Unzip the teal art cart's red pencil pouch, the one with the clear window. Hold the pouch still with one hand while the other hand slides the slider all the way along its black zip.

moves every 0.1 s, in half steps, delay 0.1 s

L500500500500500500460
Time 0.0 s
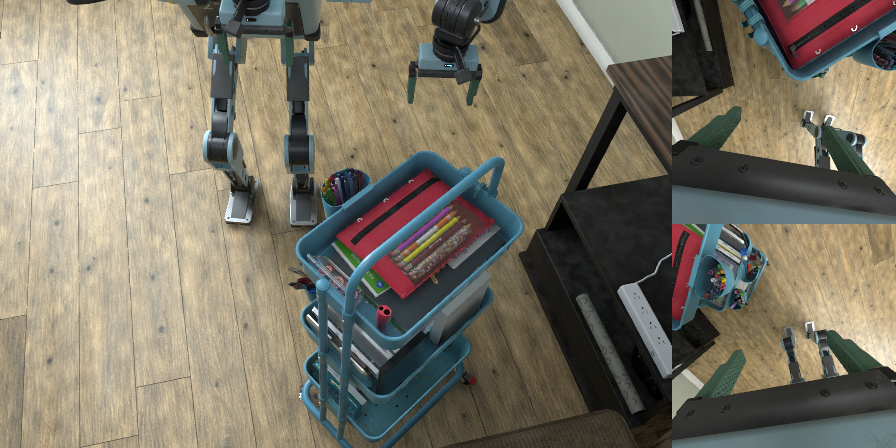C555 R462717494499600500400499504110e389679508 L554743495500600500400500504110e590695564

R503506494500502497500 L500502497500498500460
R509516487500506494500 L500506494500494500460
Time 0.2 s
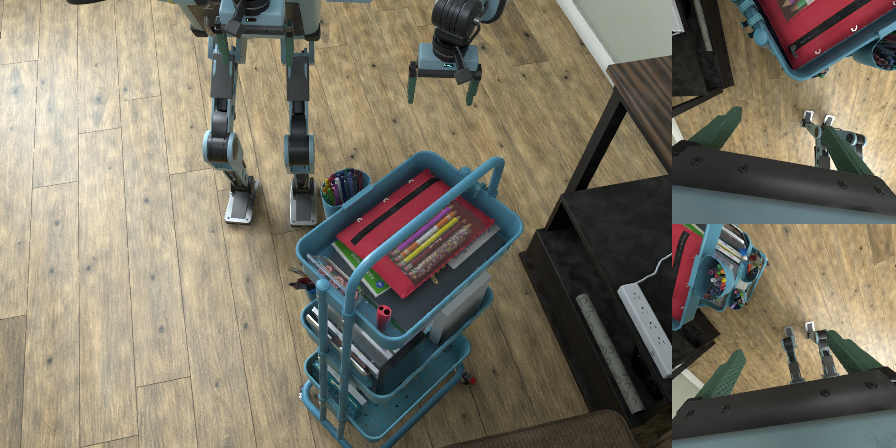C555 R463717493500600500400500505110e389679508 L554743495500600500400500503094e590695563

R517530475501510490500 L499512486500488497460
R526542462502516486500 L497518479500480497460
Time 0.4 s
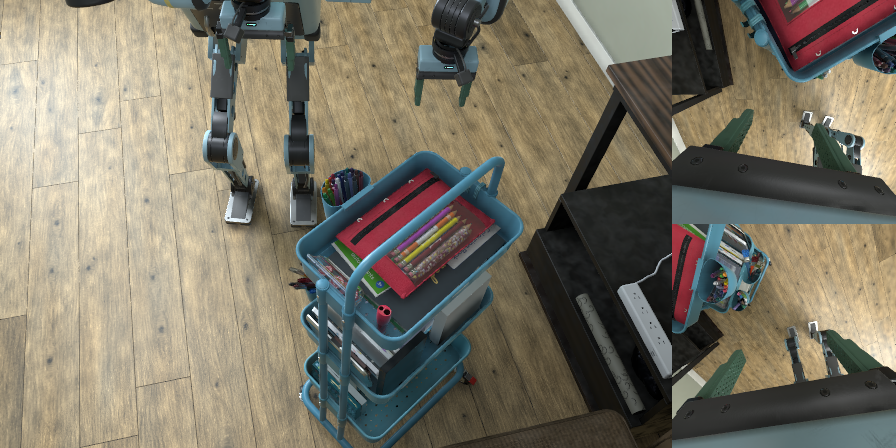C555 R464719492502600500400502507110e389680507 L554744494500600500400500500073e589695563

R531554447502522480500 L497520470500474497460
R538564437500524476500 L497522465500472494467
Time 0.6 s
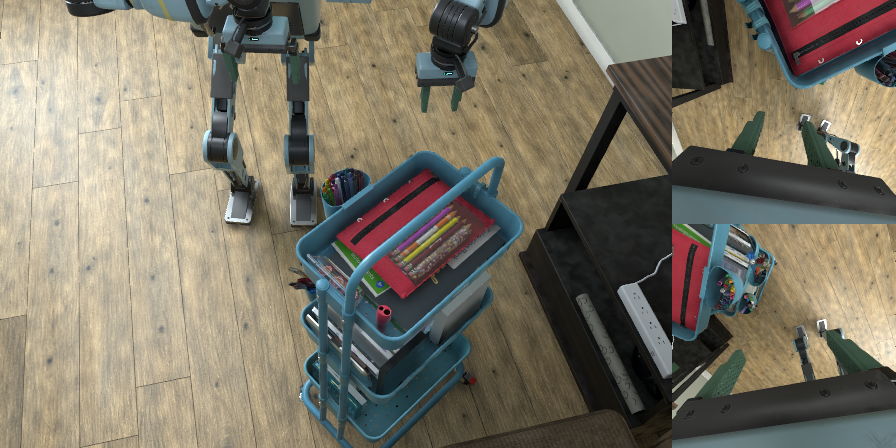C555 R467724487508600500401508514110e389683506 L554746492502600500400502492044e588692561

R540570431500526473500 L495522463500470494500
R542570430500528473500 L495522463498468496500
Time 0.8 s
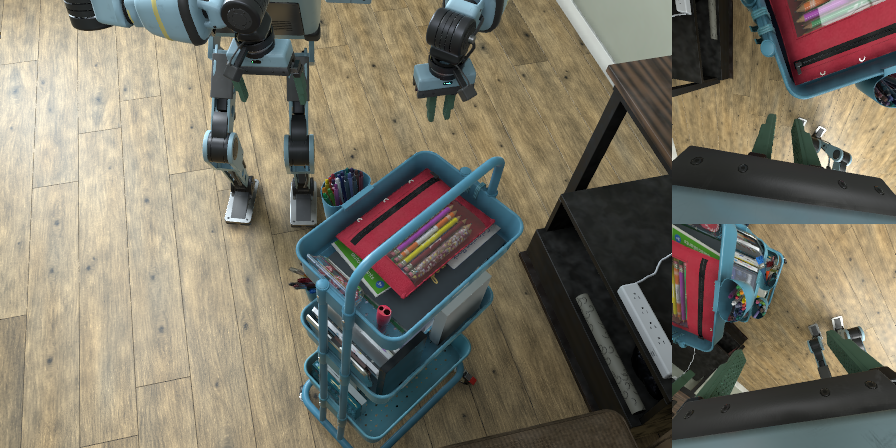C555 R471732480518598499404517523110e389689504 L553748488504600500402504481018e586688557

R542570430502528474500 L497524465498468496500
R543568431500528473500 L498526466501468496500
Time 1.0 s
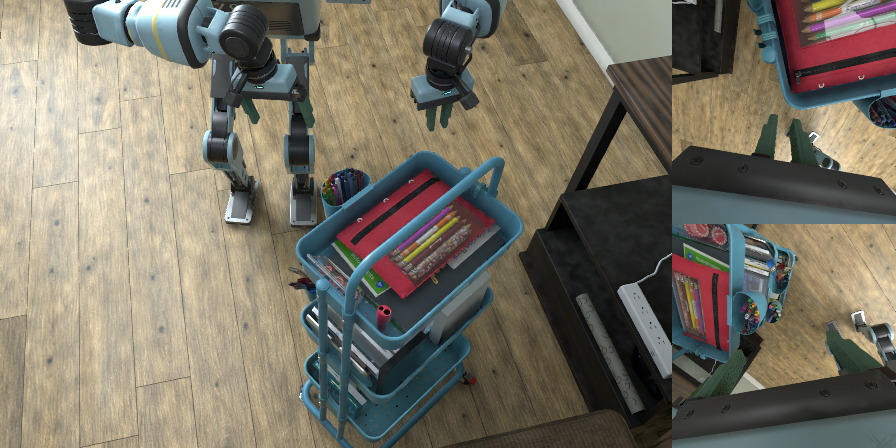C555 R476742470529596497411528536110e390699502 L553752483506600501406506466018e582683551

R542570433500528473500 L498528466501468496500
R540572434500528473500 L497532470498468496500
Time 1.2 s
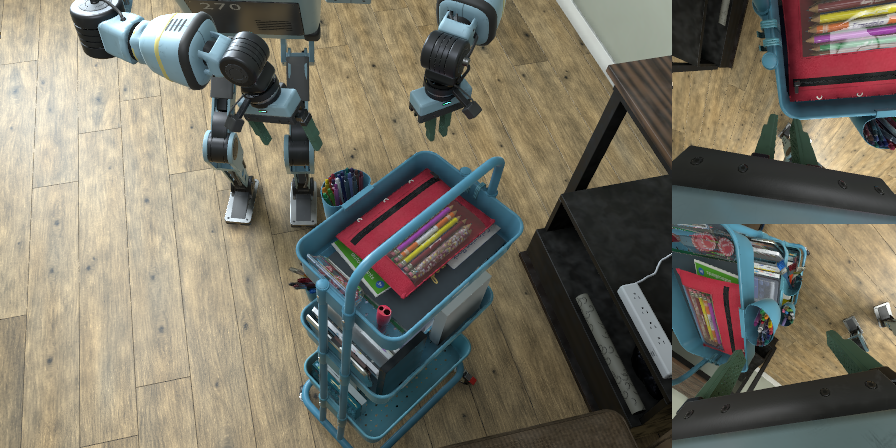C555 R480747465536593494416535543110e391702501 L553754480507600502410508457018e580682548

R541572437499526475500 L499534475498470496500
R539572441499526475500 L502536480500470494500
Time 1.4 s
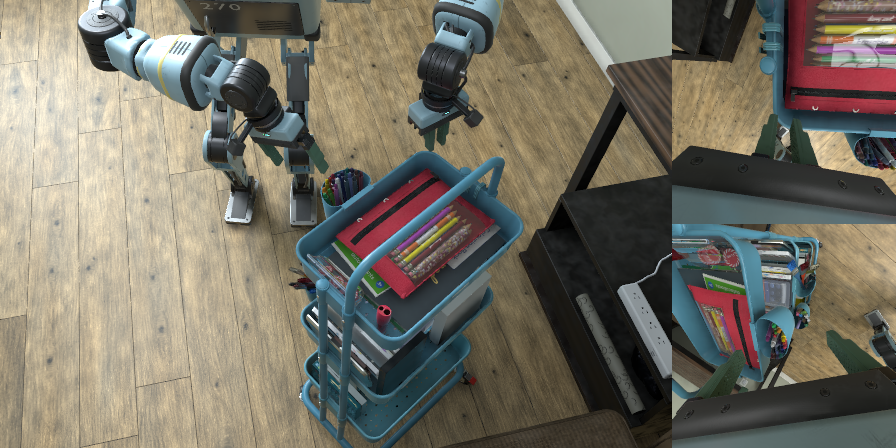C555 R484755457544589491425542551110e393709500 L552758477509600503416509447018e578680544

R536568449500522479500 L501534484498474496500
R528560460499516486500 L500530492500484497500
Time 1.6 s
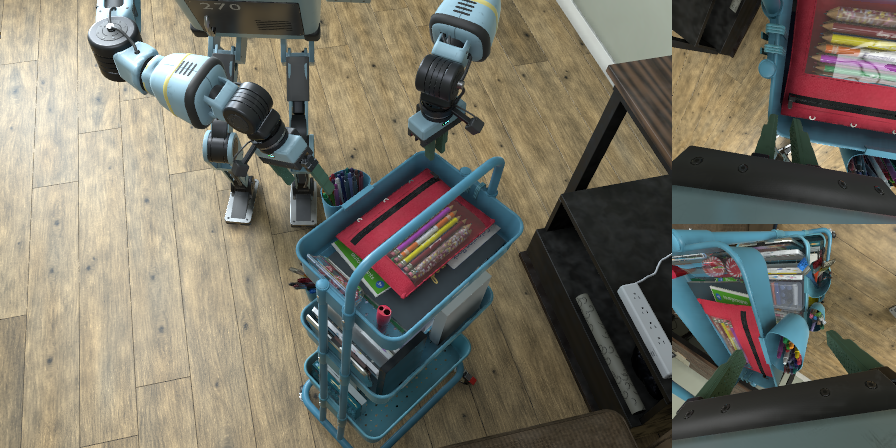C555 R488763451550585487434548558110e395715501 L552762475511599504422511438018e575680540

R521544473500508492500 L500522494500492500500
R515530484 L501516496
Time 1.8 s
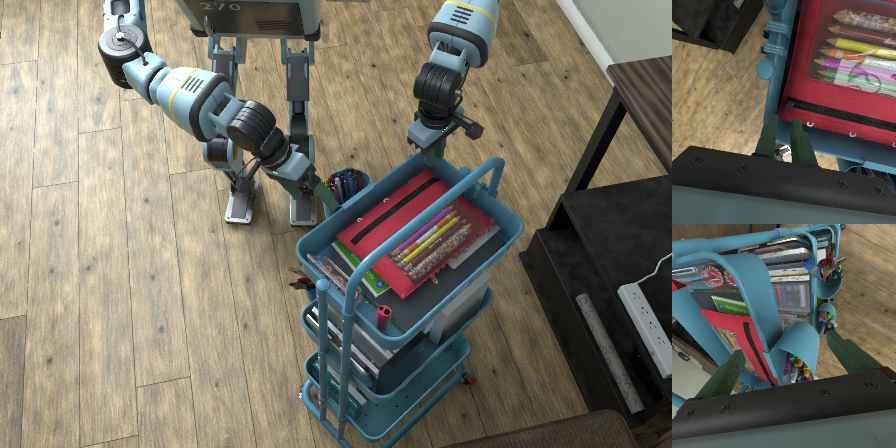C555 R491770447554583484439551561110e400722502 L552765474511599505426511434018e574681537

R508518491 L500508497
R503508497
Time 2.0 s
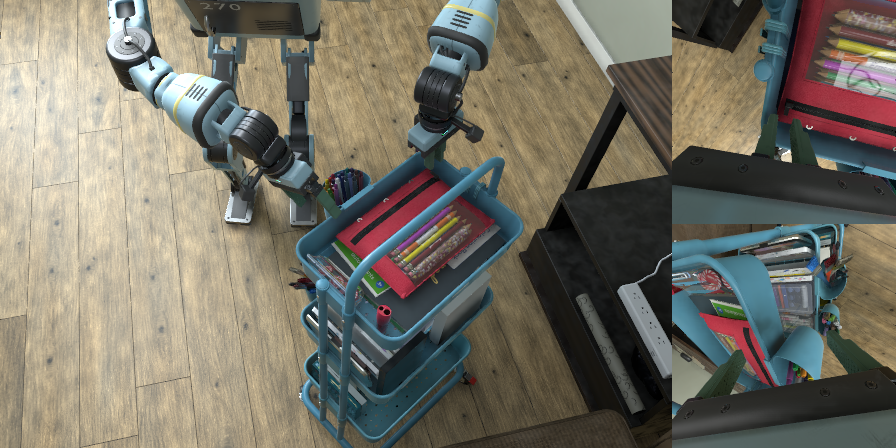C555 R492772446554583484439551561110e402723502 L552766473510599504426511433018e574681536

hold
hold
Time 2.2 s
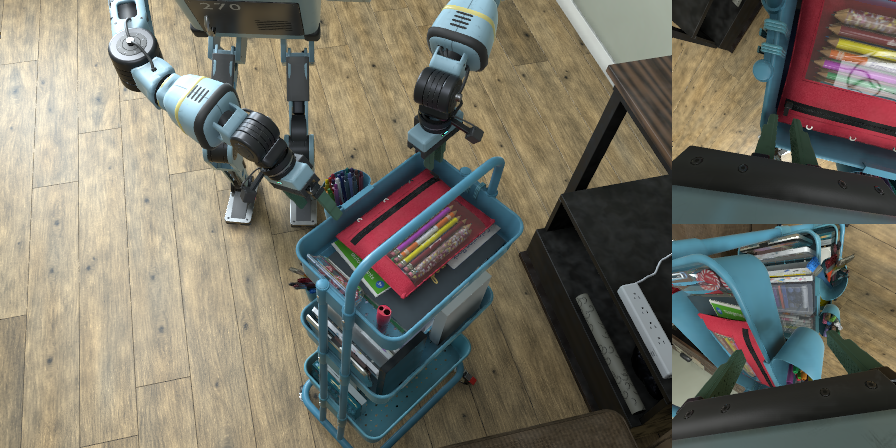C555 R492773446554583484439551561110e402724502 L552766473510599504426511433018e574681536

R501502499
R508514494497502503500
R514528491494504503500
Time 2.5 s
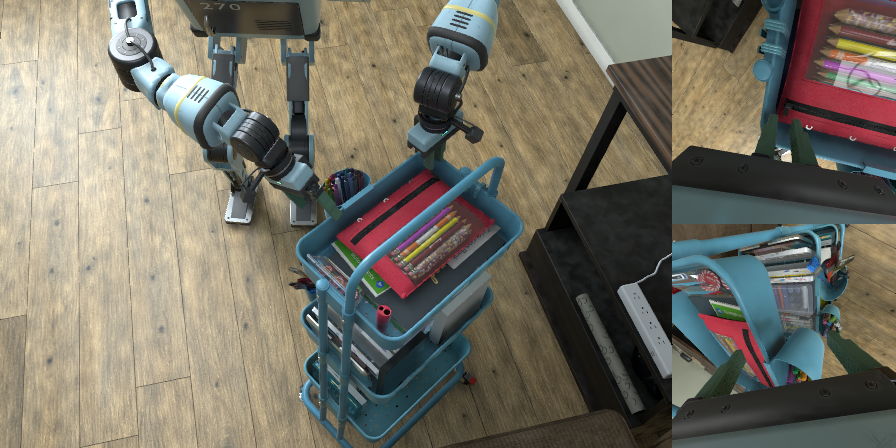C555 R492773446554583484439551561110e402724502 L552766473510599504426511434018e574681536

R515538492494502503500
R512542492496502504500
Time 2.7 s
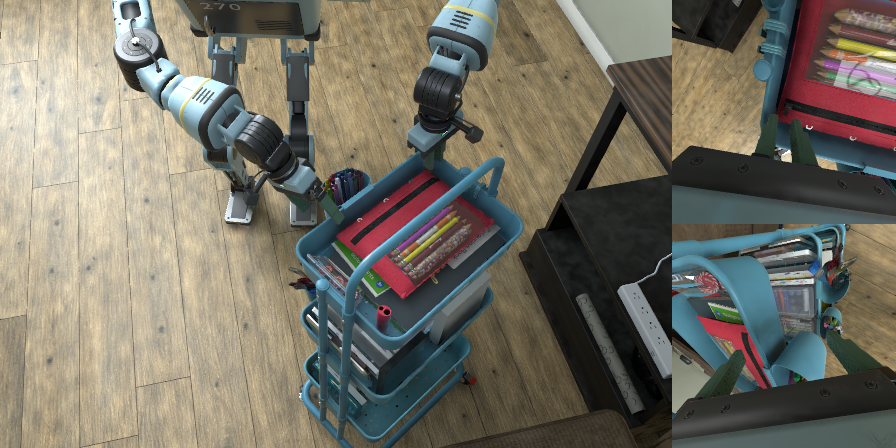C555 R494777445552583481440552561110e407726504 L552766473510599504426511434018e574681536

R510534495
R504522498
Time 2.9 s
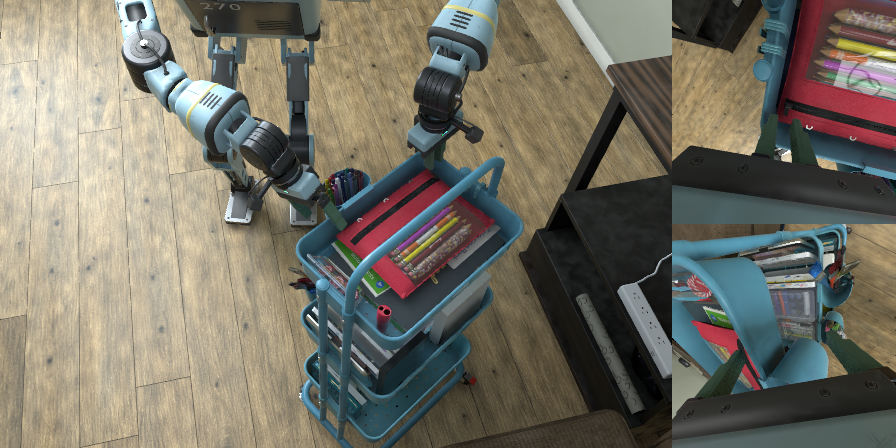C555 R496781444551584480439551560110e410728505 L552766473510599504426511434018e574681536

R499512499
hold
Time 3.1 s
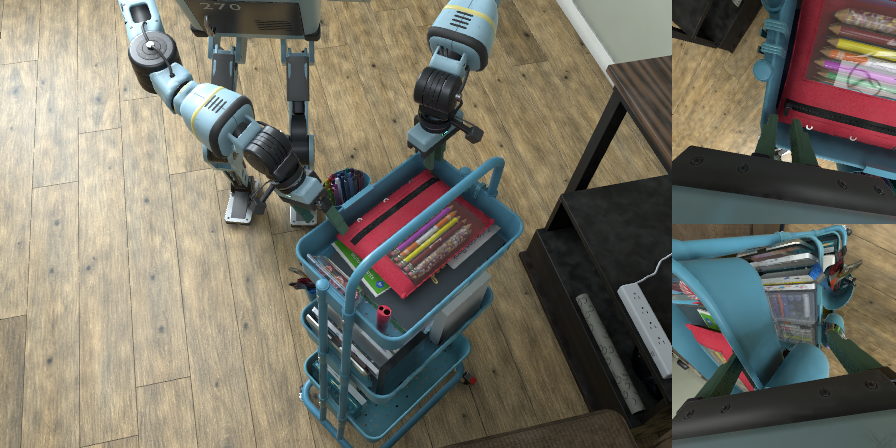C555 R496783444551584480439551560110e410728505 L552766473510599504426511434018e574681536

R500500500
hold
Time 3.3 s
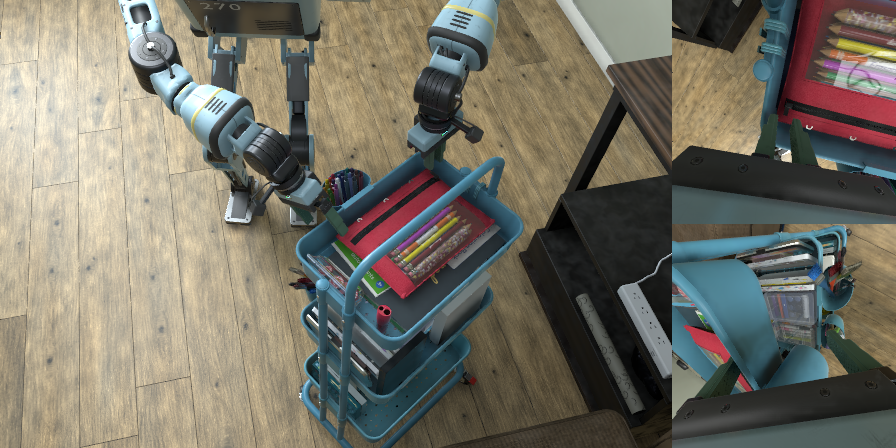C555 R496784444551584480439551560110e410728505 L552766473510599504426511434018e574681536

hold
R500502500
R500504500
R500506500
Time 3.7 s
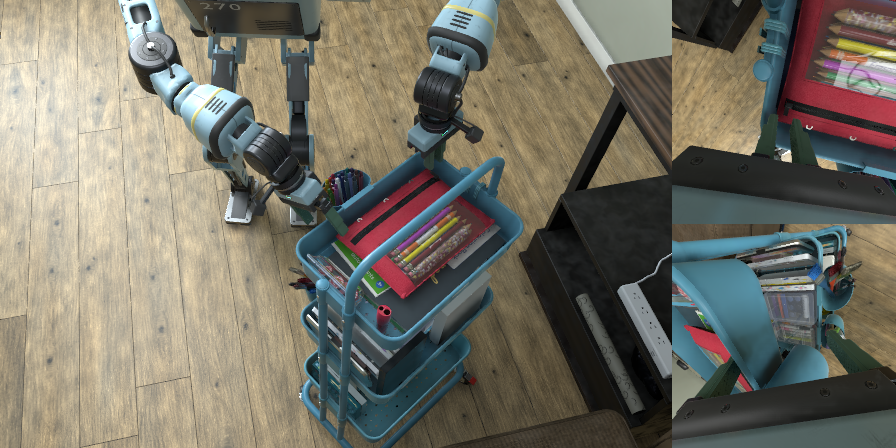C555 R496784444551584480439552560110e410728505 L552766473510599504426511434018e574681536

R500506500
R500506500
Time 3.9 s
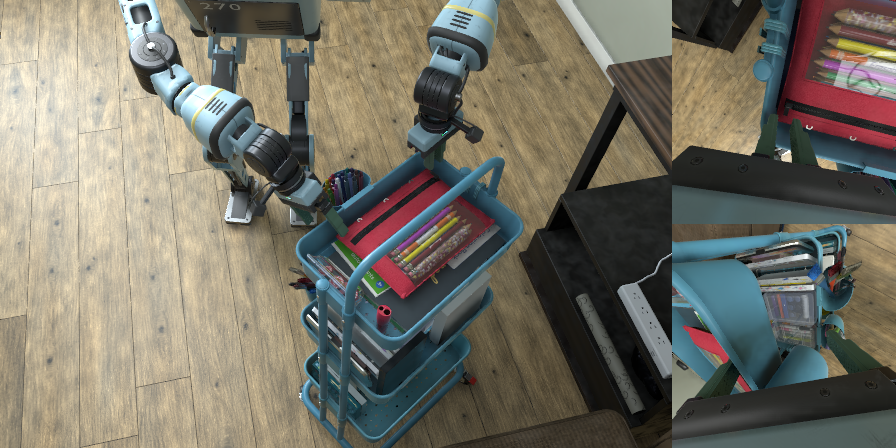C555 R496784444551584480439551560110e410729505 L552766473510599504426511434018e574681536

R500506500
hold
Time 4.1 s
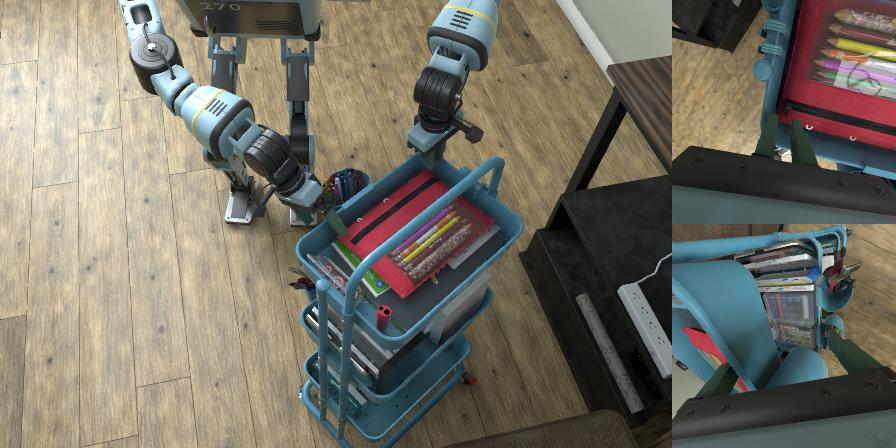C555 R496785444551584480439551560110e410729505 L552766473510599504426511434018e574681536

hold
L503514497
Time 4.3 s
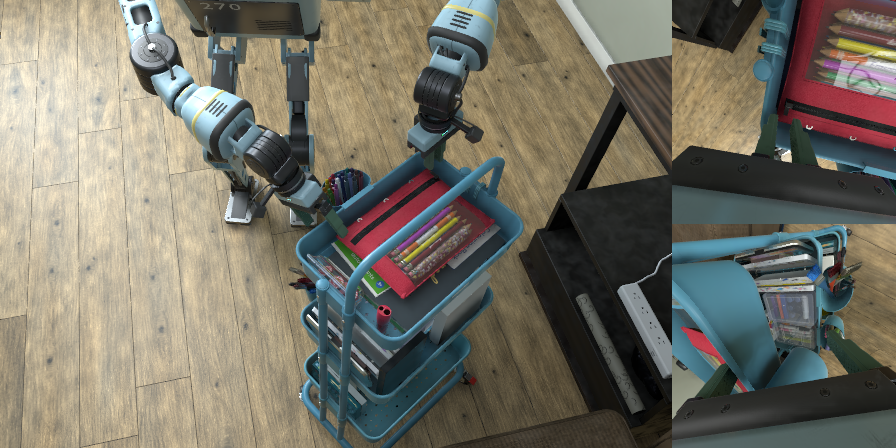C555 R496785444551584480439552560110e410729505 L552766473510599504426511434018e574681536

R500504500 L503528494
L503534494
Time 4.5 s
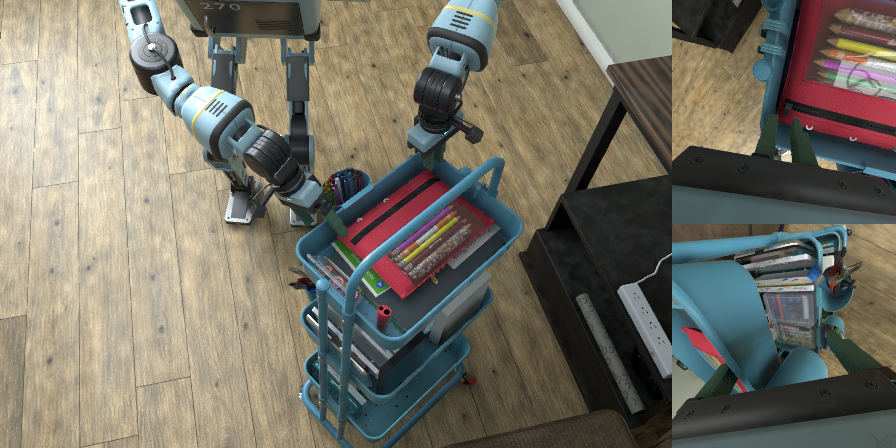C555 R496785444551584480439552560110e410729505 L552767473510599504426511434018e574682536

R500504500 L503534497499498499500
R500506500 L504530498
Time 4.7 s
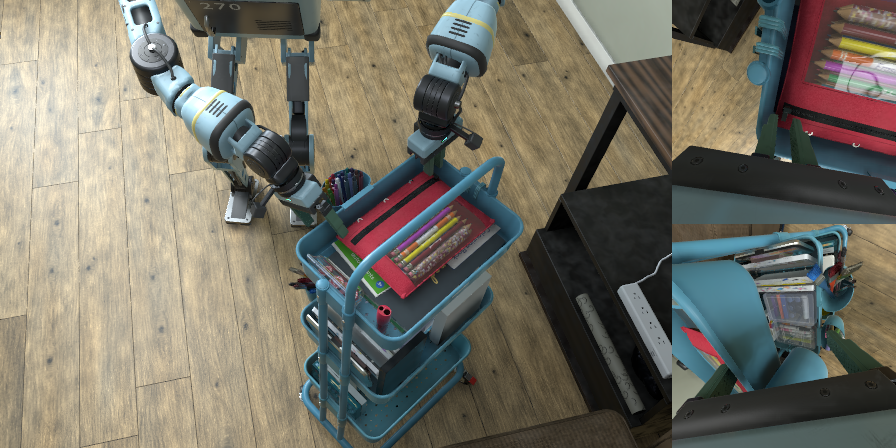C555 R496785444551583480439552560110e410729505 L553772472511599504426511433018e573684534

L503524500500500500500
L503518500
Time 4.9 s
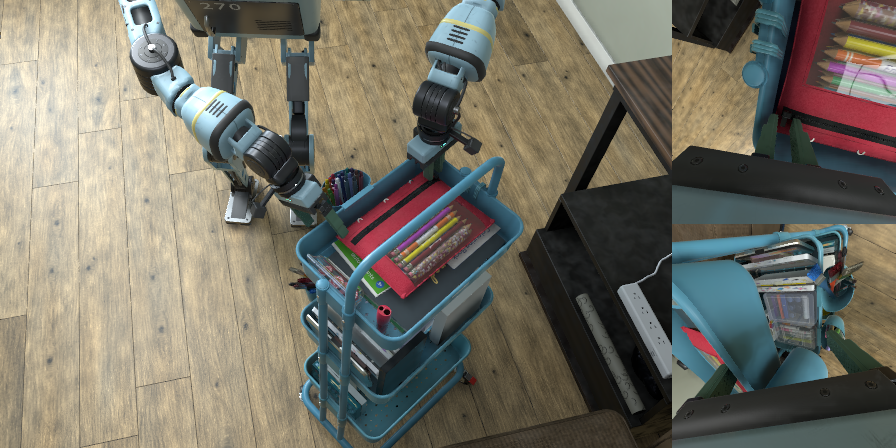C555 R496786444551583479439552560110e411730506 L553774472511599504427511433018e573684533

R500504500 L503520500500500500489
hold
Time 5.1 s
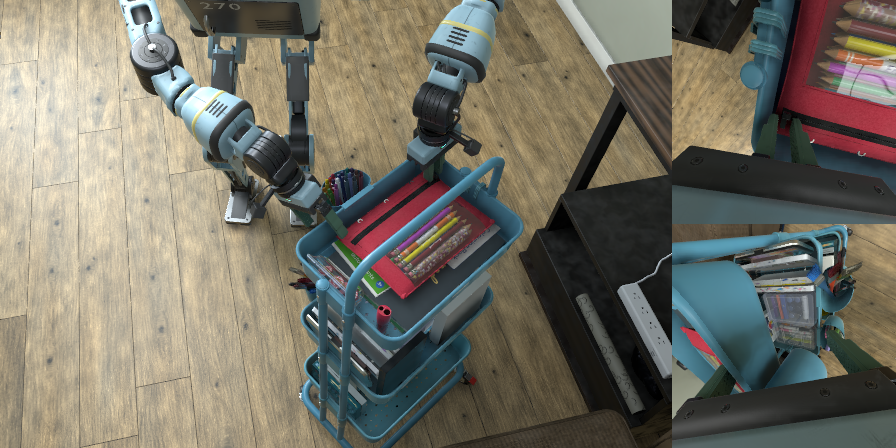C555 R496786444551584480439552560110e411730506 L553775472511599503426510433017e573685533

R500504500 L504516504503500500500
R501504499 L504514504
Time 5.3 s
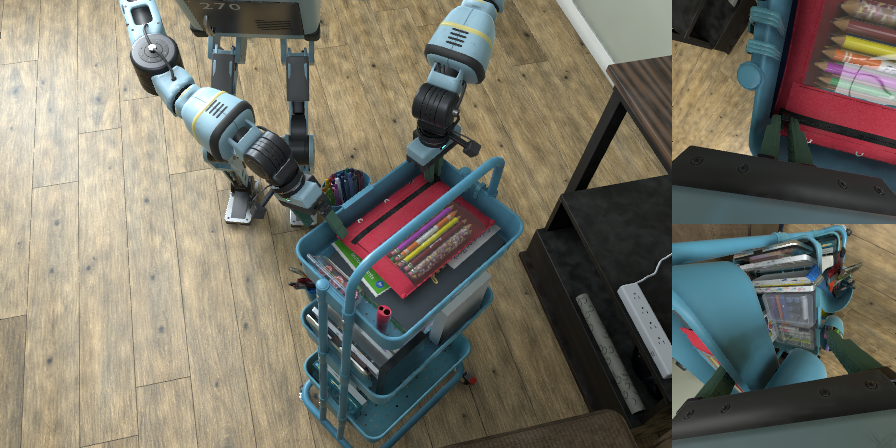C555 R495786444551584480439552560110e411730506 L553775472511599503426510433010e573685533

R501504499
R501506499
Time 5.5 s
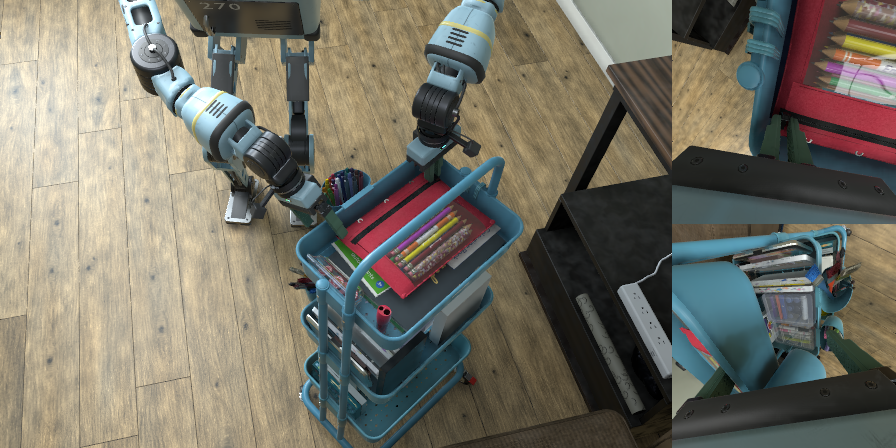C555 R496786444551584480439552560110e411730506 L553776472511599503426510433010e573685533

hold
hold
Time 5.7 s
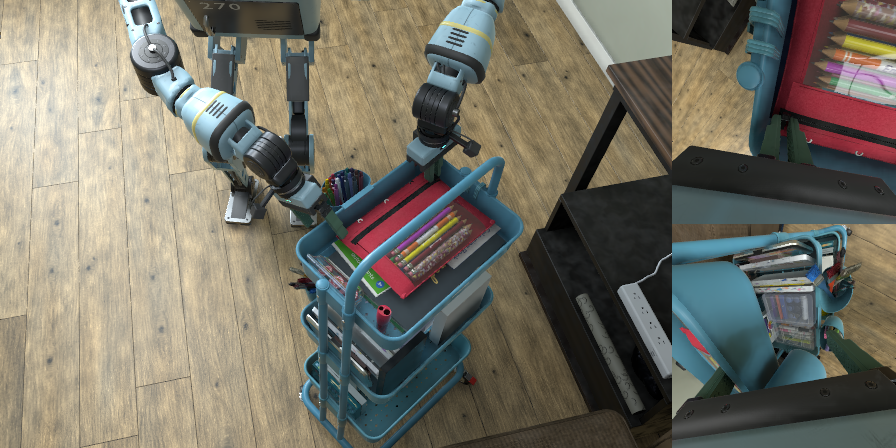C555 R496787444551583480439552560110e411730506 L553776472511599503426510433010e573685533

R501506499 L494512495504498501500
L482512484
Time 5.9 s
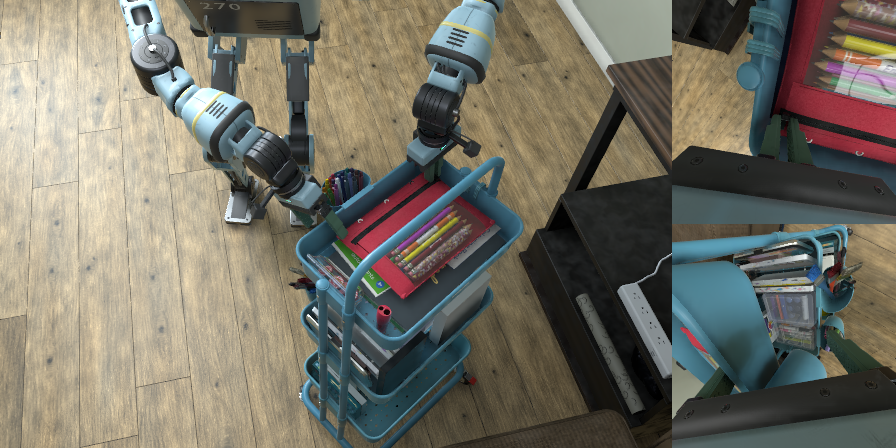C555 R496787444551583479439552560110e411730506 L553776472511599503426510433010e573685533

R500508500 L463514467502498504500
L451514453499500507500
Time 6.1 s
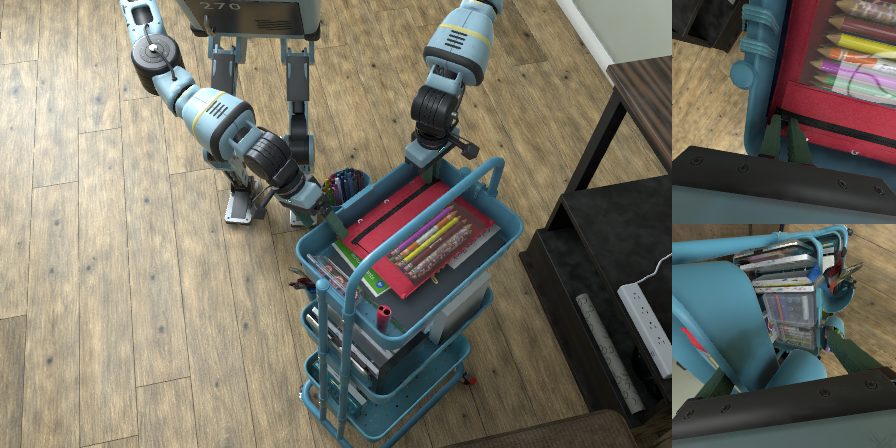C555 R496787444551583479439552560110e411730506 L551776470510599503426510433010e572685531

L442514445496500507500
L437516441496500507500
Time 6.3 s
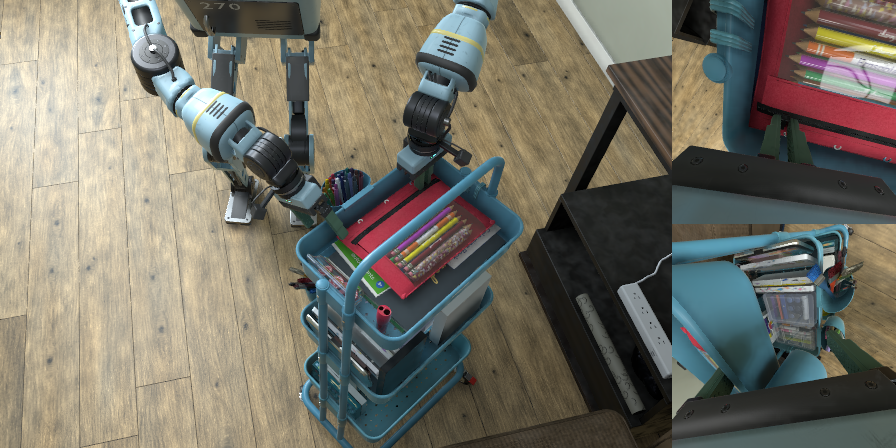C555 R496787444552583479440552560110e411730506 L544776464507600502426507433010e566685524

L437516438496500507500e459524450
R500508500 L437518438496500507500e471544455
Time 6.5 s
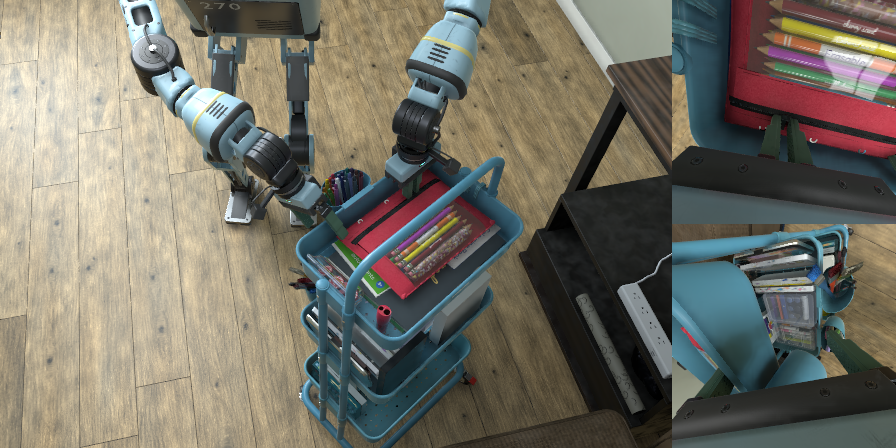C555 R496787444551583479440552560110e411730506 L538776459505600501426505433010e563686521

L437518438496498507500e474554457
L437518438496498507500e470554459
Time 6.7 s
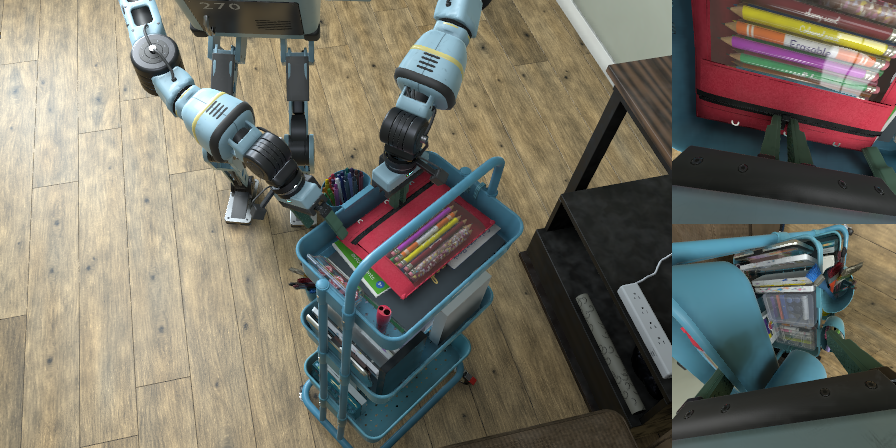C555 R496787444552583479440552560110e411731506 L531776452503600499426502433010e560689516

L439520437496500507500e462554458
R500508500 L442520439495500506500e457544461
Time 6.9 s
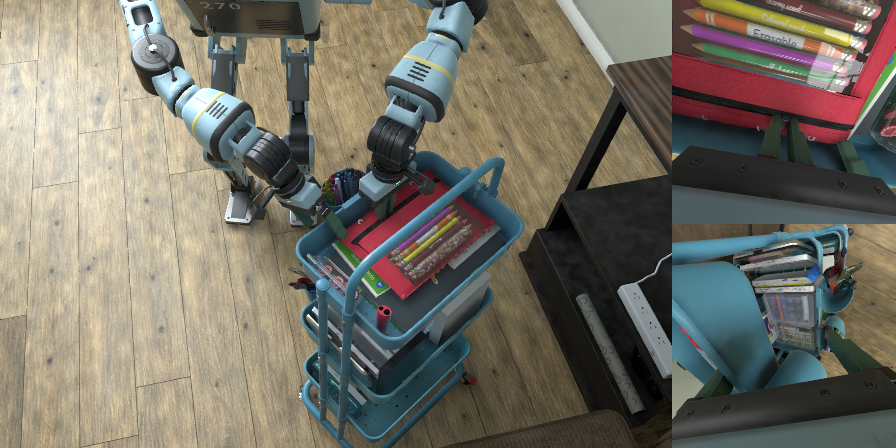C555 R496787444551583479440552560110e411731506 L523776446500600498426499433010e556694512

Re504502501 L451520447495498506500e457536467
Re504500501 L459520455496500504500e469548475
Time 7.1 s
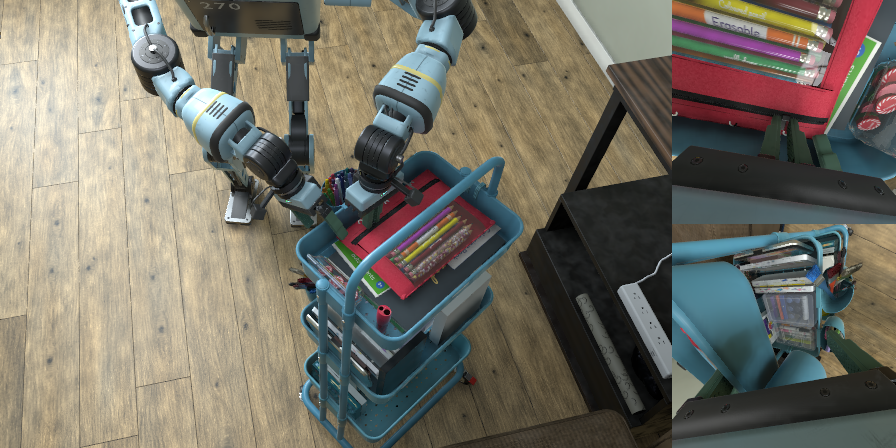C555 R496787444551583479440552560110e411731506 L516776440498600496426496433010e551699507

L471520466e485564484
R500508500 L485520478499498501500e495564490
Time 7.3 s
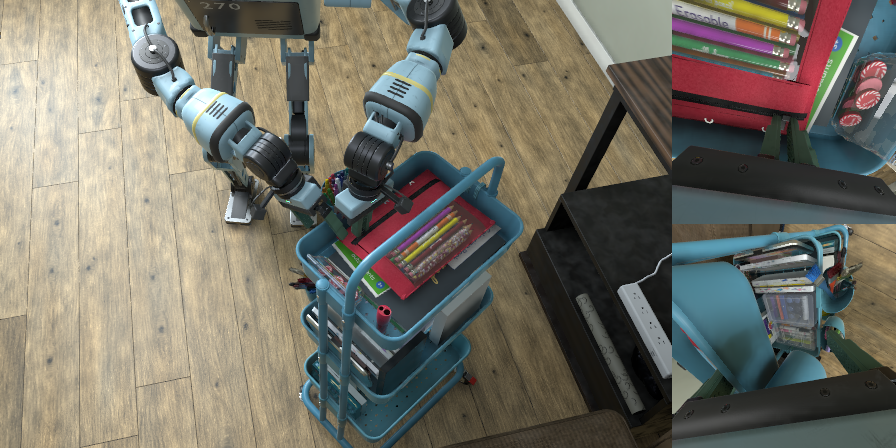C555 R496787444551583479440552560110e411731506 L511776435496600495426494434010e547703505

L498520487e501542499
R501508501 Le500524497
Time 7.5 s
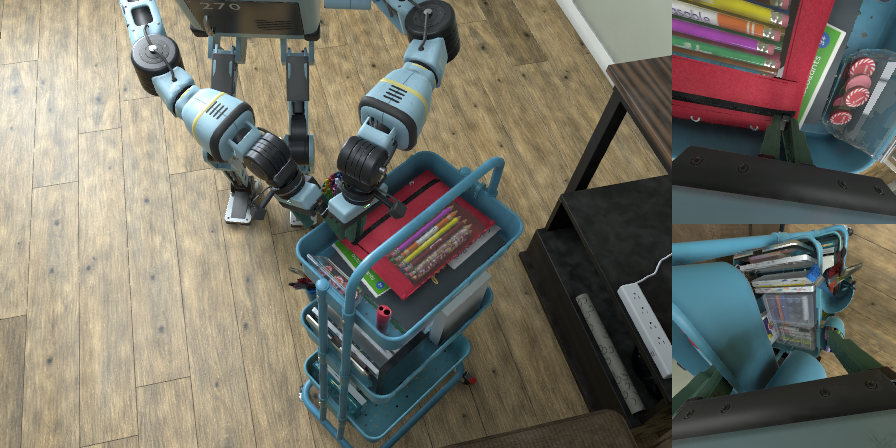C555 R496787444551583479440552560110e411731506 L509776433496600494426494433010e547709503

hold
hold
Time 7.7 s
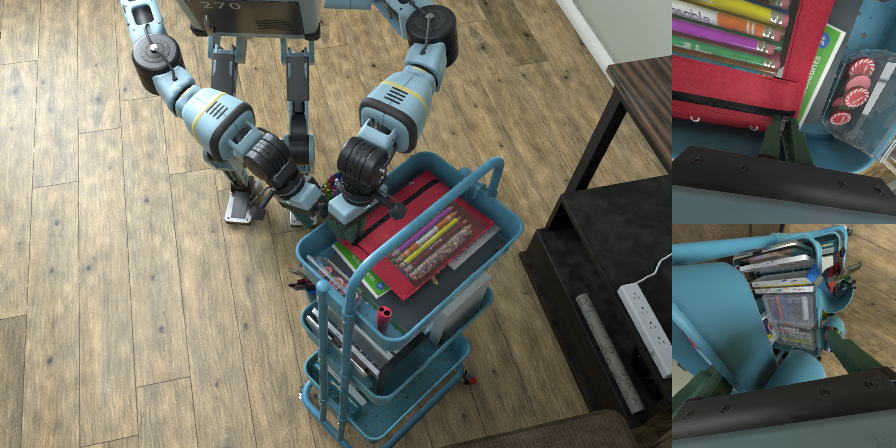C555 R495787443551583479440552560110e411730506 L509776433496600494426493433010e547710503

R501510501 L500512494
L497506494501500501510e497516497
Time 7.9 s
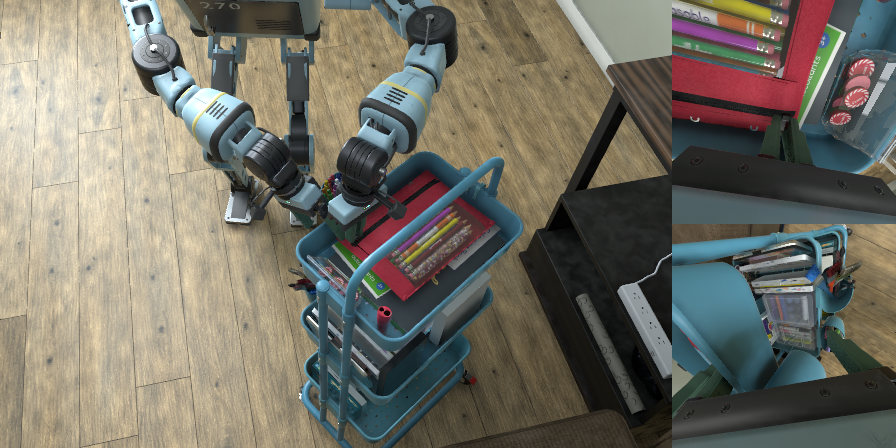C555 R495787443551583479440552561110e411731506 L509776433496600494426493433010e547710503

L497506494501500501504
R500508503 L498500496
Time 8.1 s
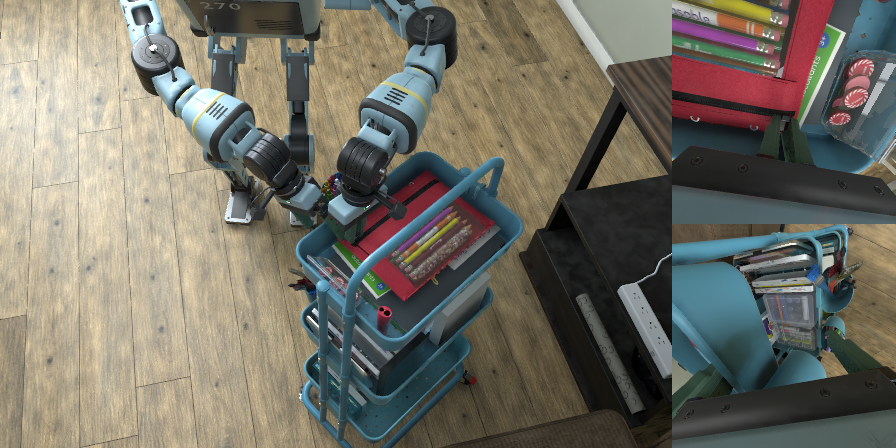C555 R496787443552583479440553560110e411731506 L509776432496600495426494433018e546712503

R499494504 L501488499
R497478506 L501470501
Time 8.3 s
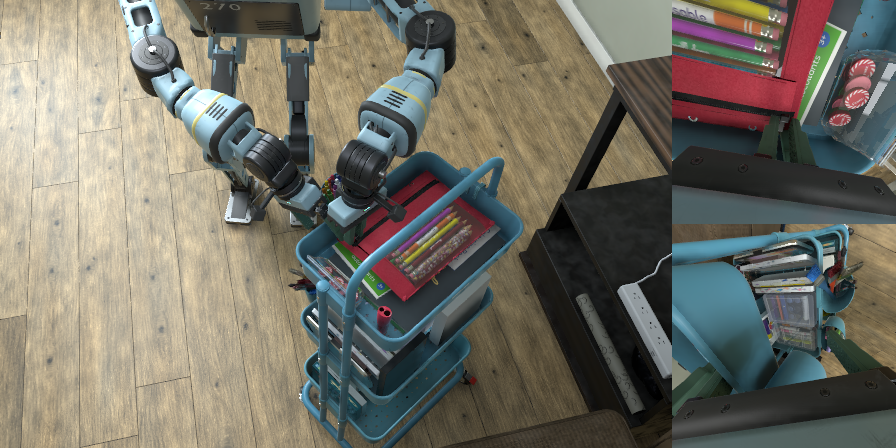C555 R496787443552583479440553560110e410731506 L509776432496600495426494433014e546712503

R490450508 L506448511
R481430510 L512432519499500501513
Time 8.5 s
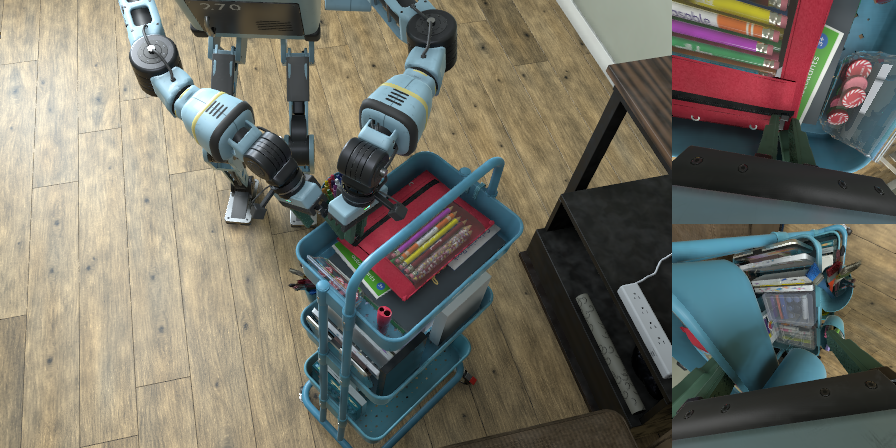C555 R495784444551584480439552560110e408727504 L509772432496600495426493433014e548709504

R471422517 L521426527
R463424520 L524426533500500500527
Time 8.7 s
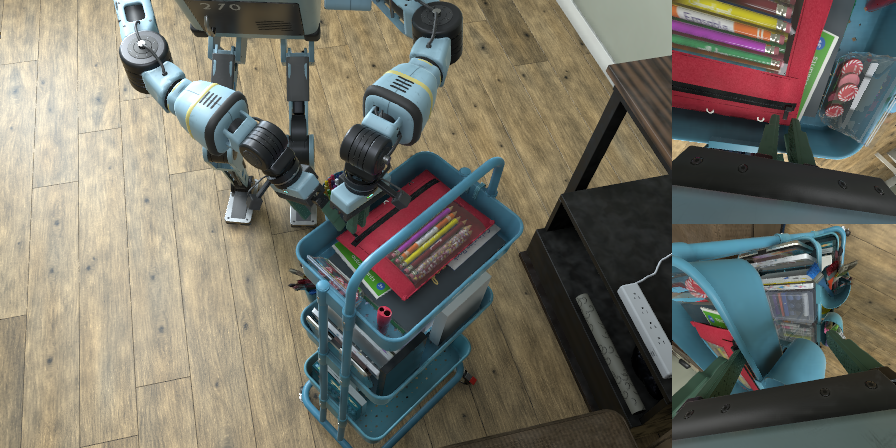C555 R493776445551584479439552560110e401723502 L511764435495600494426493433024e552705507

R456426522 L527428538
R453432525 L528432541e538476532
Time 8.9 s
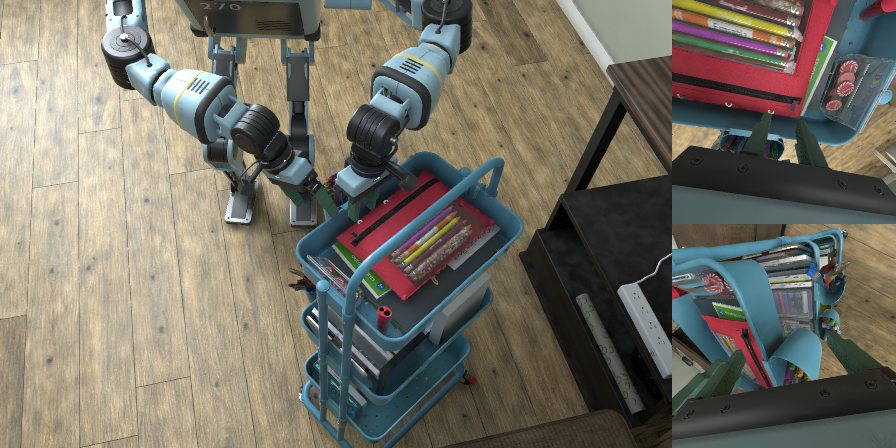C555 R490769447551584479439552560110e398720501 L513758438495600494426493433041e554703508

R461448522 L524448533
R474466514 L517468523
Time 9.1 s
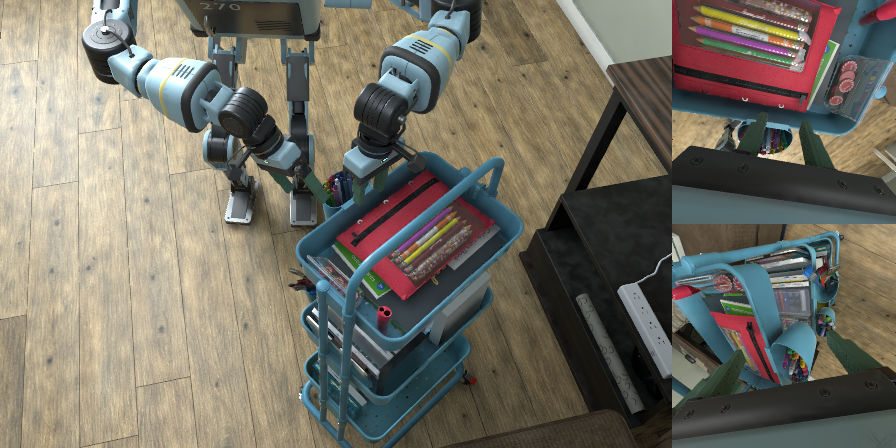C555 R484762450551584479439552560110e390715500 L516750442495600494426492433043e558700512

R488484505 L509486511
R496496502
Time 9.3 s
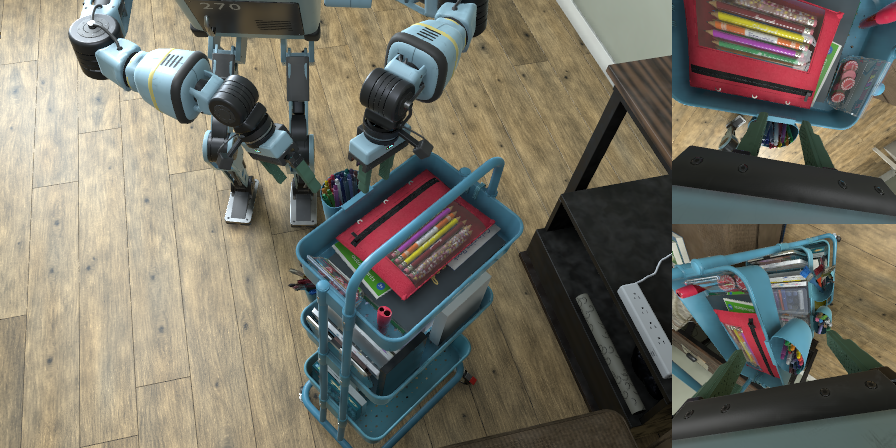C555 R482758451551584479439552560110e386713500 L518746445495600494426493433043e561699514

hold
hold
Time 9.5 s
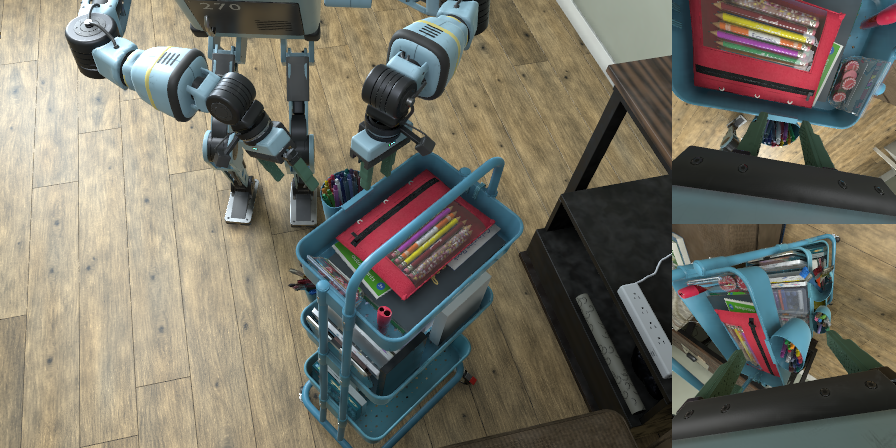C555 R481757452551584479439552560110e385713500 L519746445495600494426493433043e561698514

hold
hold
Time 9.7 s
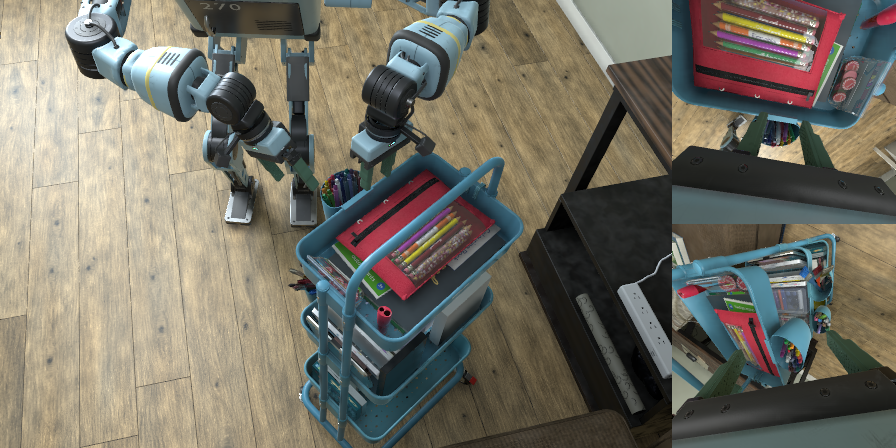C555 R481757452551584480439552560110e385713500 L519746445495600494426493433043e561698514

hold
hold
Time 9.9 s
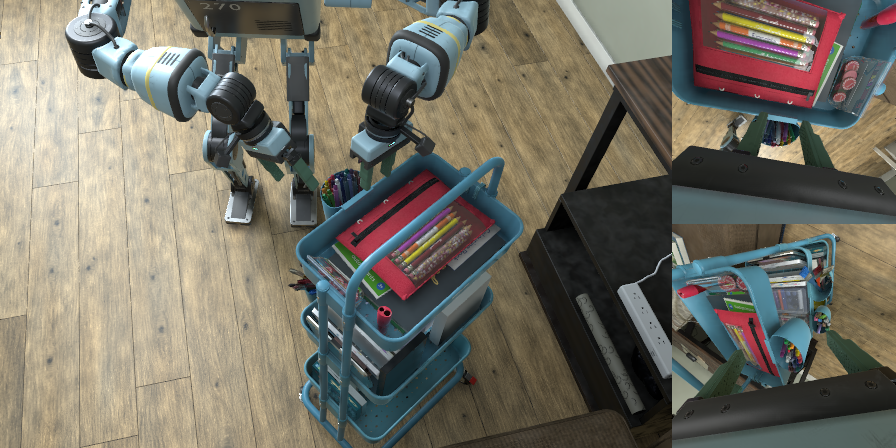C555 R481757452551584480439552560110e386713500 L519746445495600495426493433043e561698514

hold
hold
